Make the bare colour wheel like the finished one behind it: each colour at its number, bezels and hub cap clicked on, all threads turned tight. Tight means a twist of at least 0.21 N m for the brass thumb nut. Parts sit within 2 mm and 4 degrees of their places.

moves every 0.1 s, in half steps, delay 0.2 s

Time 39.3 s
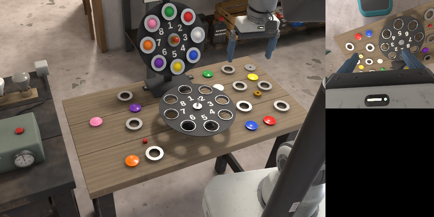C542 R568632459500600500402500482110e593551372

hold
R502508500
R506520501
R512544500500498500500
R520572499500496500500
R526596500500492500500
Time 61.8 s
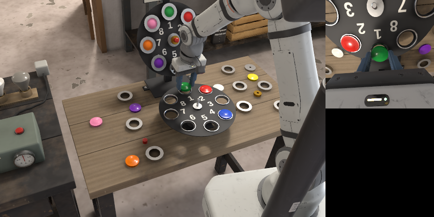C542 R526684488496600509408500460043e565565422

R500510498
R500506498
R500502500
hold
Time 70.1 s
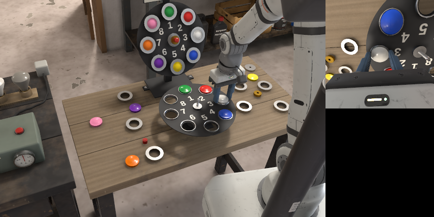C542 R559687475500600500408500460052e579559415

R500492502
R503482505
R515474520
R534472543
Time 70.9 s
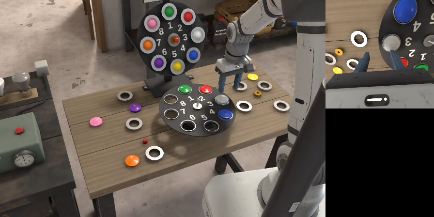C542 R568681487500600500408500460052e582560419

R571530591
R572532589
R569534591
R569536591
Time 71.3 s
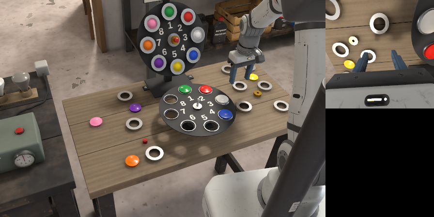C542 R582687505499600499408499460058e587568434

R566536587
R563536580
R553534568
R542532555
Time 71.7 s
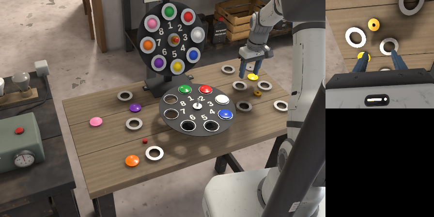C542 R596694523499600499408499460058e593580448

R529526539
R517520523
R508512511
hold
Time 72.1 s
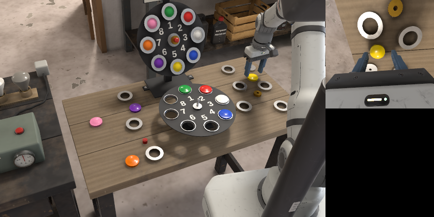C542 R602700531500600499408499460058e596588455

hold
hold
R500508498
R500516498
R500522498
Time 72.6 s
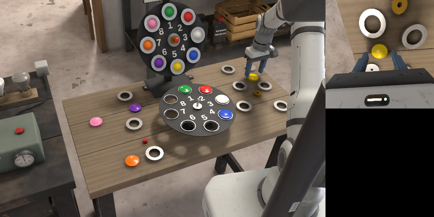C542 R603700532500600500408500460058e597588456

R500518500
R500512500
R500508500
hold
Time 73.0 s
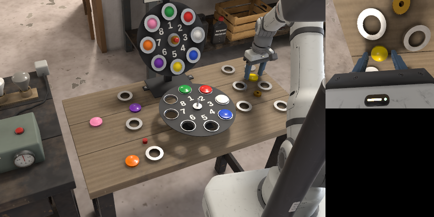C542 R603704532500600500408500460058e597590457

hold
hold
R500498500500500500482
hold
hold
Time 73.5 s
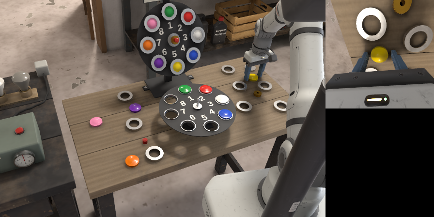C542 R603705532500600500408500460058e597590457

hold
hold
hold
R500500500500500500496
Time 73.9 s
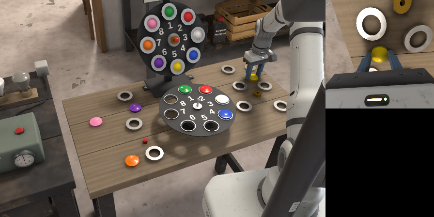C542 R603705532500600500408500460043e597590457

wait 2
R500488498
R499474496
R492450487
R482434473
R469426451
R458432431
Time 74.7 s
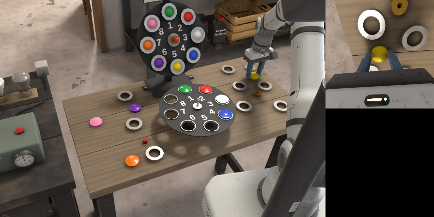C542 R602699530500600500408500460043e596585453

R448444417
R442454413
R441466408
R441472406
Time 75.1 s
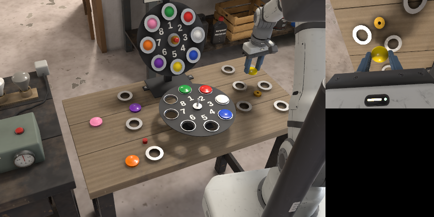C542 R593686517500600501408500460043e591571438

R439480404
R439482404
R439486404
R439488406
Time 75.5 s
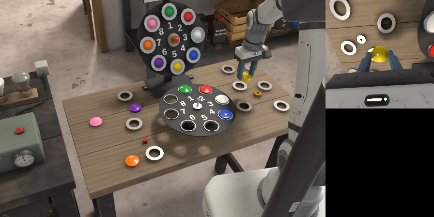C542 R581681498500600500408500460043e586562424

R437492404
R437494404
R439496404
R439496404
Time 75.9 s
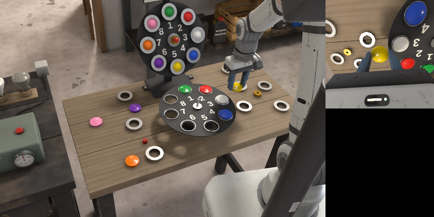C542 R569679479500600500408500460043e583556410

R439498406
R439500406
R444506413
R449510422
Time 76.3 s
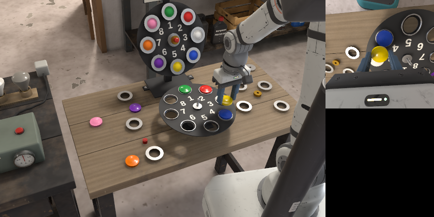C542 R557678460500600500408501460043e582553397

R459514437
R469518453
R480518471
R490516486
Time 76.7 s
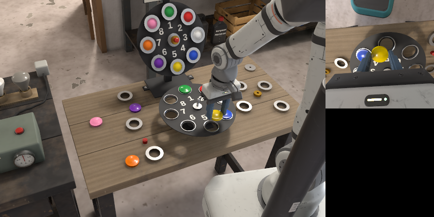C542 R547680445500600500408500460043e581552392

R497508495
hold
R500500500
hold
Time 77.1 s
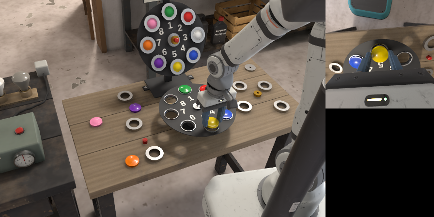C542 R545683442500600500408500460043e580553393

hold
R500506500
R500510502
R500514502
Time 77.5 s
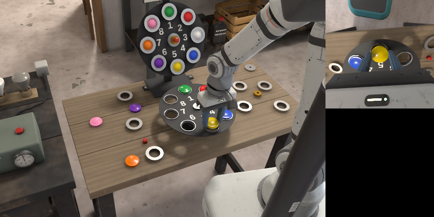C542 R545683442500600500408500460043e580553394

R502514502
R502510498
R500506500
hold
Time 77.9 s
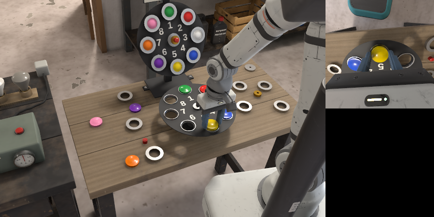C542 R545686442500600500408500460043e578553396

hold
hold
R500500500500500500510
R500500500500500500509
hold
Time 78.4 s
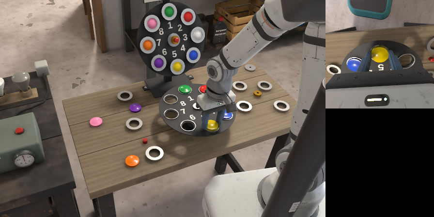C542 R545687442500600500408500460043e578554396

hold
R500498498
R498488498
R491478493
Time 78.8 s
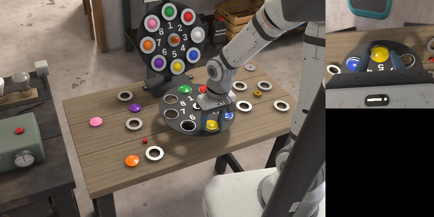C542 R545686442500600500408500460052e578553396

R467470479
R443470461
R419482450
R405496447500500500506
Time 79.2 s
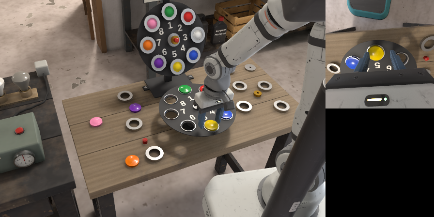C542 R539681438500600500408500460052e579553391

R394512448
R390518451
R391524456
R390528462
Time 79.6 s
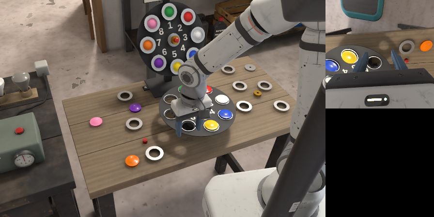C542 R519682428501600500408501460058e570554392

R389532469
R388536475
R396540481
R405542486
